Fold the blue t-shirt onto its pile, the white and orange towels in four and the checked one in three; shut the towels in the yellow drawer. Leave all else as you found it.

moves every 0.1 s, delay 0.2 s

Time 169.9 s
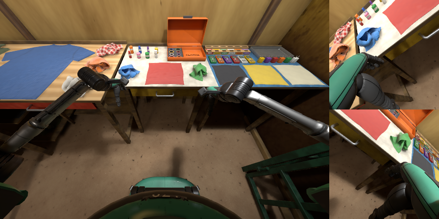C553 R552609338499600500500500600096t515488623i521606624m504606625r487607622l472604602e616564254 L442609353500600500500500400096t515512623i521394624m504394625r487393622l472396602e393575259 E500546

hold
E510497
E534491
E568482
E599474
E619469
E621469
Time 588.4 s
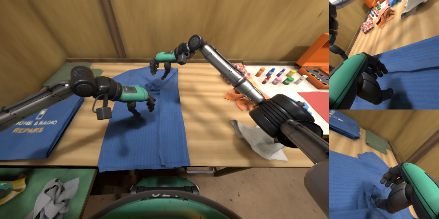C553 R493585364471596505413472540034t515522625i521571625m504571626r488571621l472574609e577565290 L479591315509600505412510453035t515478624i521428625m504428625r488427621l473426609e383558258 E500546

R544491499501501496500 L495497519500495500500
R544492498501500496500 L494497519501495500500
R542491495501500495500 L493496521501495500500
R538492491501500495500 L491496523500495500500
R531493482500499496500 L485495526500495500500
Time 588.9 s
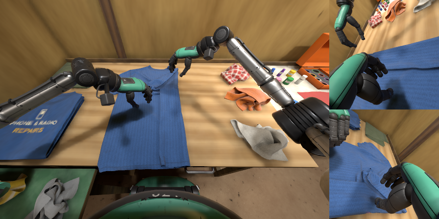C553 R516581364478597508411477540034t515522625i521571625m504571626r488572621l472573609e589563285 L476589325509599506417510446035t515478624i521428625m504428625r488427621l473426609e385559261 E500546

R525495472499497497500 L480493530500495500500
R519496465499495497500 L476492533501495501500
R516497461498495497500 L474492534501496501500
R515497459498495497500 L473491535500495500500
R515497459498495497500 L473491535500495500500e504494510
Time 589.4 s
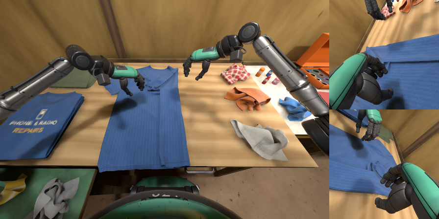C553 R531578351485599507408483536034t515522625i521571625m504571626r488572621l472573609e603561276 L467586341508600506422510438035t515478624i521428625m504428625r488427621l473426609e387559264 E500546

R513497459498495497500 L474492535501495500500
R509498460498495497500 L474493533501496500500
R498500463498495498500 L476495528500497501500
R486501467499495498500 L477498523
R474502470499496498500 L480501518
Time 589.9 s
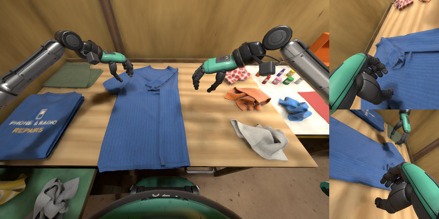C554 R538576329490599504405489528034t515522625i521571625m504571626r488572621l472573609e615558262 L452582360508599507427510432035t515478624i521428625m504428625r488427621l473426609e390556270 E500546

R467503472499496498500e495502507 L481503515500500501500
R463503473499496499500 L482503513499501501500
R463503473499496499500 L482503513
R463504473499495499500 L482503513500501501500
R463503473500495499500 L482504512500501501500
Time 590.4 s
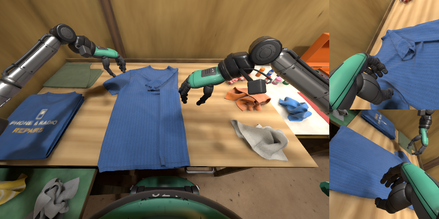C553 R523578313493600502402493521034t515522625i521571625m504571626r488572621l472573609e614559262 L442583369506600505427508432035t515478624i521428625m504428625r488427621l473426609e393556274 E500546

R463503473500496499500 L482503513500501501500
R462504473500496499500 L482503513499501501500
R463504474500496499500 L483503513499501501500
R463504474499496499500 L482503512500501501500
R462505476499496499500 L483504511500501501500
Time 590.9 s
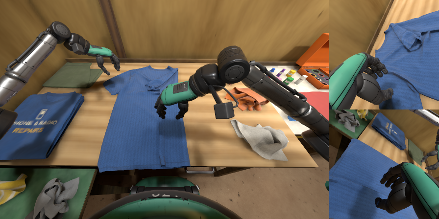C553 R503580299496600501401496513034t515522625i521571625m504571626r488572621l472573609e604565272 L432585375505600504425506434035t515478624i521428625m504428625r488427621l473426609e397554278 E500546

R461507479500496499500 L485504510
R460510483 L487506509500500501500
R460512486500498501500 L488507507
R459514487500498501500 L488508506
R459515488 L489508505
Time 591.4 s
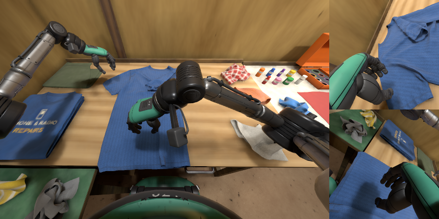C553 R482584288498600500400498507034t515522625i521571625m504571626r488572621l472573609e586570283 L424588381504600503424505435035t515478624i521428625m504428625r488427621l473426609e401552283 E500546

R459515489500499500500 L490508505
R459515489500498500500 L489508505
R458515489501498501500 L490508505
R459515489500498501500 L490508505
R462513490 L490507505
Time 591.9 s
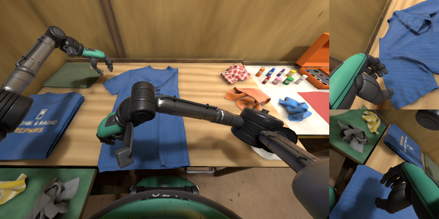C553 R460592281498600500400498503034t515522625i521571625m504571626r488572621l472573609e566574287 L418592384504600503424505435035t515478624i521428625m504428625r488427621l473426609e405551286 E500546

R467512491500499501500 L491505505
R476509494501499501500 L494504503
R485505496 L496502502
R494502498
L500500500
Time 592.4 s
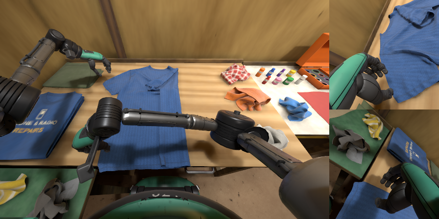C553 R443598277497600500400497501034t515522625i521571625m504571626r488572621l472573609e549576286 L414596386504600503424505435035t515478624i521428625m504428625r488427621l473426609e411548290 E500546

hold
R500500500
hold
hold
R500501500 L500502499
R500504500 L500505499500499500500
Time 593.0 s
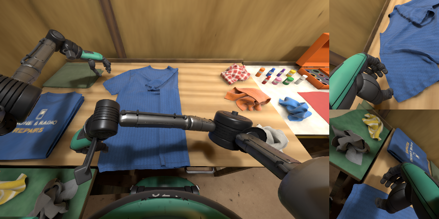C553 R441599276497600501400497501034t515522625i521571625m504571626r488572621l472573609e548576286 L413596386504600503424505435035t515478624i521428625m504428625r488427621l473426609e411547291 E500546

R500509499 L500510498
R499513499 L500514496500498500500
R499515499 L500518495500498500500
R499516499 L499520495500498500500
R499516499 L499519496500498500500
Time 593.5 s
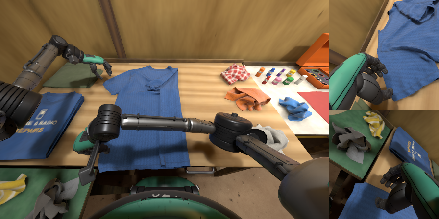C553 R441603276497600501400497501034t515522625i521571625m504571626r488572621l472573609e548577285 L413601385504600503426505433035t515478624i521428625m504428625r488427621l473426609e409551289 E500546

R500515499 L500517497500498500500
R500512499 L501514498
R500509500e502500500 L500510499
R500507500 L500507500
R500506500 L500506500
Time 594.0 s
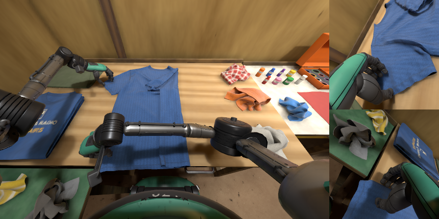C553 R441611276497600500400497501034t515522625i521571625m504571626r488572621l472573609e549580283 L413610383503600503428505431035t515478624i521428625m504428625r488427621l473426609e408556286 E500546

R501505500 L500505500
R501506500t500501500 L500504500
Rt501501500
R500506501
Lt501501500
Rt502501500 Lt502500500
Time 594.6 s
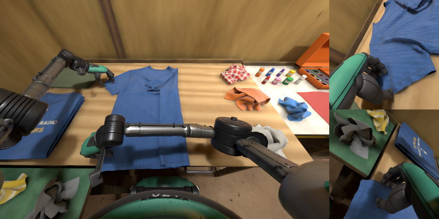C553 R440612276497600501400497501033t514523624i521571625m504571626r488572621l472573609e549580284 L413612384503600504428505431036t514479624i521428625m504428625r488427621l473426609e409557287 E500546

Rt501503500i500498500m500498500r500498500l500498500 Lt501498500i500502500m500502500r500502500l500502500
R501506501t501506499m500498499r500494500l500494500 L500504501t501494500r500506500l500505500
R502507501t502513498i500494499m500496499r500494500 L501505501t502487498i500506499m500503499l500505500
R503507501t503523494i500489497m500494498r500495500l500495500 L502505502t503477494i500510497m500505498l500504500
Rt504531489i500485495m500492497 Lt504470489i499516495m500508497r500503500l500503500
R502505501t503526490i500486496m500491498r500497500l500497500 L501503502t503477491m500508498r500503500l500503500
R503503500i499490497m500493499r500497500l500497500 L501502501t501486494i500510498m500506499r500504500l500504500
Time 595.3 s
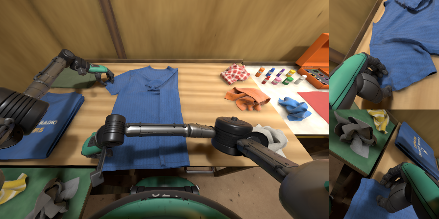C553 R441613276497600501400497501019t515532622i521565624m504567625r488566621l472568609e550580284 L413613384503600503428505431020t515468622i521434624m504431624r488433621l473430609e410556288 E500546

R503503500t502514494i499489497r500496500l500496500 L501501501t501491497m500504500
R504503500t502515493i499487496m500494499r500496500l500496500 L501501501t501489496i500510498m500505500r500503500l500504500
Rr500496500l500496500 L502502501i499510497r500504500l500504500
R504504500t503516492i500486495m501493498r500497500l500497500 L502502502i499511497m500505499r500504500l500504500
R504504500t503517492i500485495m501492498r500497500l500497500 L502502502r500504500l500503500
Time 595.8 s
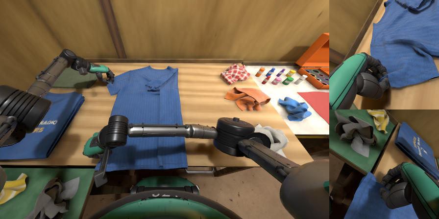C553 R442613276496600501400496501000t516546619i520561624m504560623r488561621l472563609e551581283 L414613385504600504428505431000t517454619i521440623m504439623r488437621l473435609e412556289 E500546

R504504500 L502502502t501485494i500513496m501505499l500502500
R504504500t502518491i499484495 L502503501t501484492i500514495m501505498r500502500l500502500
R504504500t502519490i499483494m500491497r500498500l500499500 L502503501t502482491i499515494m501506498
Rl500499500 L502503501t501481490i499517494m500506498r500502500l500502500
R503504501t503520490i499482494r500498500l500498500 L502503502
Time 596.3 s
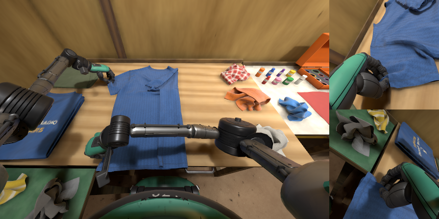C553 R443613276496600501400496501000t516546620i521560624m504559624r488557622l472559609e553581283 L415613386504600504428505431000t518454620i521440624m504441624r488442621l473440609e413555290 E500546

Rm501491497 Lt502480490m500506498
Rt503521489i498482493r500498500 Lm500506498r500501500l500501500
Rt503522489i498481493m501490497l500499500 Lt501481491r500501500l500501500
Rm500490496r500498500l500499500 Lt501479489i498518493m500507497l500502500
Rt503523488 Lt501478489r500501500
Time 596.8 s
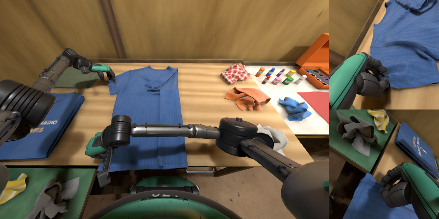C553 R444613276496600501400496501000t516545621i521560625m505558625r488555622l472556609e553581283 L416613387504600504428505431000t518454620i522440625m504443624r488444621l473442609e415554291 E500546

Rt503524488i499481492m500490496r500498500l500498500 L501503500i499519493r500501500
Rm500489496
Ri499480492 Lt502478488i500520492m501507497r500501500l500501500
Rt503524487 Lr500502500
Lt501477488i498521492
Rr500499500l500499500
Rt504525487 Lm500507497
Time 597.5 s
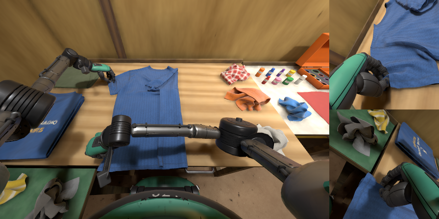C553 R444613276496600501400496501000t516545621i520560626m503557625r488552622l472554609e553581283 L416612387504600504428505431000t518454621i522440625m504444624r488447622l473445609e414554291 E500546

Ll500501500
Lt500476487m500508497
Ri500479491 Lr500501500
hold
L500503500l500501500
R502504500m501489495 L502501500
R503503500 L506498500500501500500
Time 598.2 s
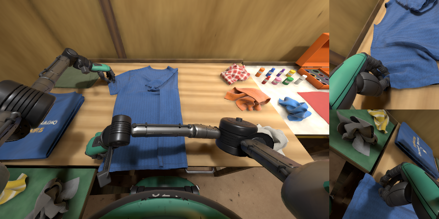C553 R444613276496600501400496501000t518545622i525559626m503557625r488552622l472553609e553581283 L416612387504600504428505431000t519454621i524440626m504446624r488448622l473446609e414554291 E500546

R503502500499500498500 L509493500500502499500
R504500500 L511489500500502498500i496522491
R505497499m502489495 L513485500500502498500t500476487
R505496499500500499500i494480492 L513485500500502498500m501506497
R504495499r500499500 L513485500500502498500r500501500
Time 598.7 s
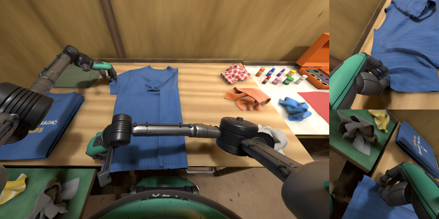C553 R445612276497600500400497501000t519545622i526559626m503557625r488552622l472553609e554580283 L420609387506600504426507433000t520453621i525440626m504447624r488448622l473447609e413555290 E500546

R503494499500500499500m501489495 L514485500500502498500l500501500
R503494499t502525486i498479491 L514485501500503498500e499494501
R504494499l500499500 L514485501500503498500m500507497
R504494499500500499500 L513485501500502498500
R503494499t502526486 L514485500500502498500
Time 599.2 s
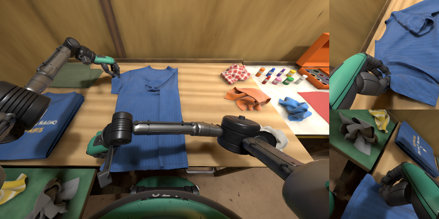C554 R448609276499600500400499501000t518545622i523559626m504556625r488551622l472553609e555579284 L428601387509600504424509436000t520452621i526440626m504446624r488449622l473447609e412554289 E500546

R503495499t501526486 L513487500500502498500
R503497500 L510490500t500476487
R502498500i495479491m500491496r500499500 L507492500500501499500
R501498500 L503495500i493522491
Li493523491r500501500
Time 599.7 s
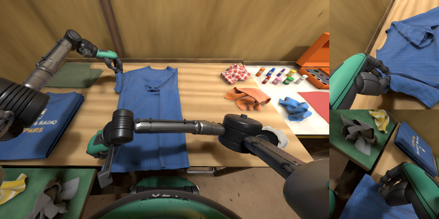C554 R449607275500600500400500501000t519545622i524559626m504554625r488551622l472552609e556579285 L434594387512599503422511438000t520452621i527440626m504448624r488449622l473448609e412552290 E500546

Ri500478491
Li500525490
Lm501506497
hold
Rt503526486
hold
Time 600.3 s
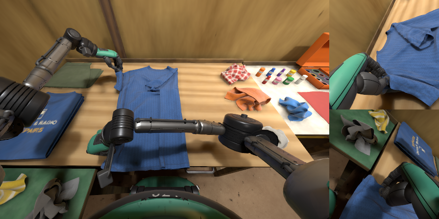C554 R449607275500600500400500501000t516546622i516560626m503553625r488550622l472552609e556578285 L434593387512599503422512439000t519451621i516439627m503448624r488450621l473448609e413551290 E500546

hold
Ri504477491l501499500
hold
R501499499500500499500r500499499 L502498500
R501498499m501492496 L505495500500501499500
R502497499 L509491500500502498500
R503495499500500499500 L512487500500502498500
R505494500 L515484500501502498500
R505493499500500499500 L516483501501503498500
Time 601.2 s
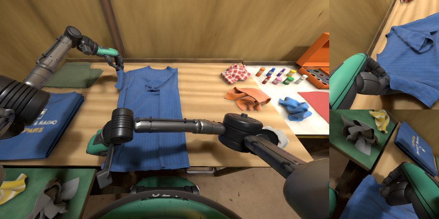C554 R450606275501600500400501501000t517546622i517560626m503552625r488549621l473551609e556578285 L437591387514599503421513440000t519451621i516439627m503448624r488450621l473448609e413551291 E500546

R505493499500500498500 L517483501500503497500
R504493499 L518482500500503497500
R504493499500500499500 L517483500500503497500
R505494499500500498500 L516483500500503497500
R505495500 L517487501500503498500
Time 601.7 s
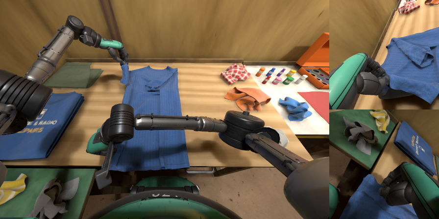C554 R453602275503600500400503501000t517546622i517560626m503552625r488549621l473551609e556577286 L446582388519598503419517444000t519451621i516439627m504448624r488450621l473448609e416549293 E500546

R505497500500500498500 L518494501500503498500
R505500500500500498500 L519502500500502497500
R505502499500500498500 L518508500501502497500
R505503499500500498500 L518513499501502497500
R505504499500500497500 L519515499501502497500
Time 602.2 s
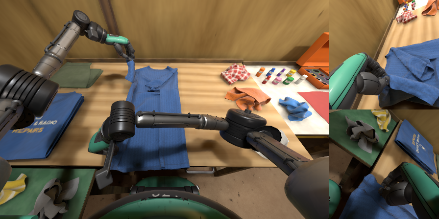C554 R455601275506600500400506501000t517546622i517560626m503552625r488549621l473551609e557575287 L456578388524597502417521448000t519451621i516439627m504448623r488450621l473448609e420547295 E500546

R505504499500500497500 L519515500
R505504499500500498500 L519515500500502498500
R505504500500500498500 L520515500500502497500
R505504500500500497500 L519515500501502497500
R506504499 L519515499501502498500
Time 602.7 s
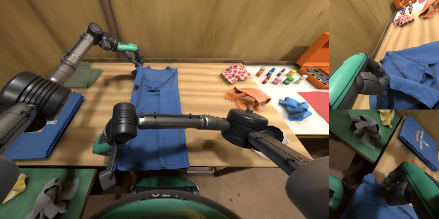C554 R458603275511599500401511501000t517546622i517560626m503552625r488549621l473551609e558575287 L466587388528596502416525452000t519451621i516439627m504448623r488450621l473448609e425551295 E500546

R505504499500500498500 L519515499501502498500
R505505500500500497500 L519515500501501498500
R505504500 L519515500501501497500
R505504499500500498500 L518515500500502497500
R505504499500500497500 L518515500500502498500
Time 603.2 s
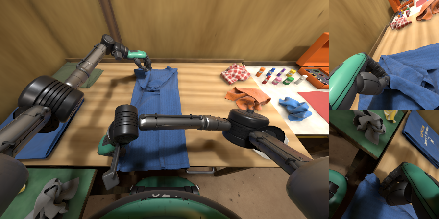C554 R461606275516599500401516501000t517546622i517560626m503552625r488549621l473551609e559575287 L477595388532595502416530455000t519450621i516438627m504448623r488450621l473448609e431555296 E500546

R505504499 L518513500501502498500
R505503500500500498500 L516512500501501498500e525485505
R503503500 L512508499e523484506
R502502499500500499500 L507505498e514491504
R501501499 L504504498500501500500e506498501
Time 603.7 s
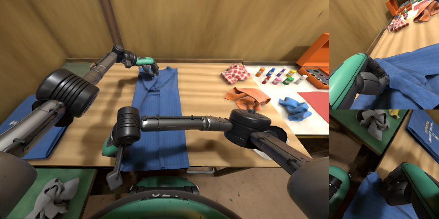C553 R464608275519598500402519501000t517546622i517560626m503552625r488549621l473551609e560575287 L486603388536593502416534458000t519450621i516438627m504448623r488450621l473448609e442552298 E500546

hold
hold
hold
hold
hold
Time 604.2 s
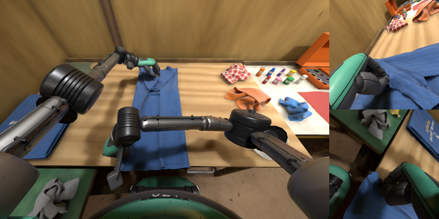C554 R464608274520598500402520501000t517546622i517560626m503552625r488549621l473551609e560575287 L488604387537593502416534458000t519450621i516438627m504448623r488450621l473448609e446549299 E500546

hold
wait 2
R500499499500500499500m502492496 L499499501500498499500i504523491e487513496
R499498498500500498500t501518491i503481493m502495497r500502501l499502500 L499500500500497499500t499486492i504521492m501503498r500498500l500499500e476526492
R498497498500500498500t499501499i504492497m501503499r500508501l499506500 L499501498500497499500t496503500i503510496m500495501r500493500l500494500e476526491
R499497498500500498500t498492502i503496499m500504500r500508500 L499501498501497499500t492512503i499505498m500491503r500492500l500493500e482519492
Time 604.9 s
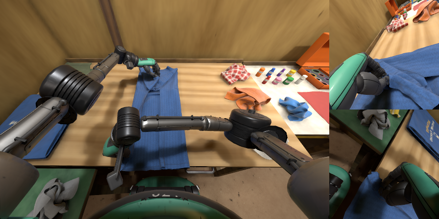C553 R464608274520598500402520501000t517546622i517560626m503552625r488549621l473551609e559575287 L487603388537593502416534457000t520450621i518438627m504449623r488450621l473448609e444551298 E500546

R501497499500500498500t496484503i502503499m500511501r500512500l500511500 L500500498501497499500t492520504i499498499m500485504r500492499l500490500
R501498498500500497500t496488502i501500499m500507501r500505500l500506500 L501500498501496499500t494515503i500500499m500492502r500495500l500495500
R500499497t498487501i501507500m500508501r500508500l501508500 L501500498500496499500t498513501i500493500m500492501r500492500l500493500
R499499498500500498500t500497500i500502500m500501500r500502500l500503500 L500500499500497499500t500502500i500498500m500499500r500496501l500497500
R500499499500500498500t501495500i500507500m500505500r500507500l500508500 L500500499500497499500t501505500i500493500m500495500r500492500l500492500
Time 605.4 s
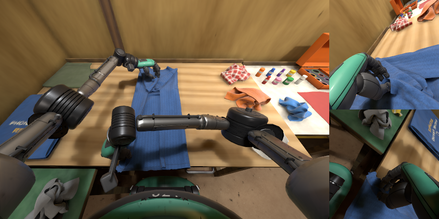C553 R464607274525597500403525501012t515533624i521560625m504561625r488561622l472562609e557574288 L487604387538592506420536453013t515467624i521439625m504438625r488441621l473438609e434561294 E500546

R501500499500500498500t501500500i500502500m500502500r500502500l500503500 L500500499500497500500t501500500i500498500m500498500r500497500l500497500
R500501498500500498500t500494500i500507500m500507500r500507500l500508500 L500500499501497500500t501506500i500493500m500493500r500493500l500492500
R500501498500500498500t500493500i500507500m500507500r500507500l500507500 L500499499501497499500t500506500i500494500m500494500r500494500l500494500
R500500498500500498500t500494500r500506500l500506500
hold
